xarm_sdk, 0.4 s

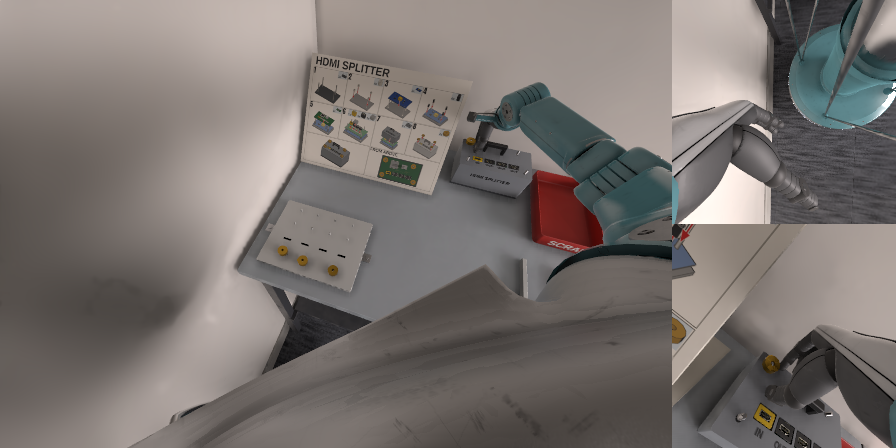R 473 -663 951, 2 0 -100, 70 -71 2, 16, tips 16 24 124, 15 68 125, 6 44 74. L -23 257 644, -71 0 -70, -70 3 71, 96, tips 15 12 123, 21 -106 124, 4 -106 125. Base. Head -26 57. Camera 93 -30 1480, 49 -23 -84, -43 -90 0
right.set_servo_cartesian([473.1, -662.7, 950.9, 178.9, -0.9, 44.7])
right.set_gripper_position(143)
right.move_thumb(15.7, 24.5, 124.1)
right.move_index(15.2, 67.6, 124.9)
right.move_middle(6.2, 43.6, 74.1)
left.set_servo_cartesian([-22.6, 256.5, 644.1, 134.7, -1.3, -91.0])
left.set_gripper_position(850)
left.move_thumb(15.1, 12.0, 123.1)
left.move_index(21.2, -105.7, 124.2)
left.move_middle(4.1, -106.2, 125.3)
base.move(0.0, 0.0, 0.0)
head.move(-25.5, 57.4)

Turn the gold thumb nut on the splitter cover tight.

right.set_servo_cartesian([480.6, -668.8, 951.3, 179.0, -0.9, 44.7])
right.set_gripper_position(151)
right.move_thumb(15.8, 24.8, 124.1)
right.move_index(15.1, 69.2, 125.2)
right.move_middle(6.2, 43.8, 74.2)
left.set_servo_cartesian([-22.4, 256.5, 644.1, 134.7, -1.3, -91.0])
base.move(0.2, -0.1, 0.0)
head.move(-25.4, 57.4)
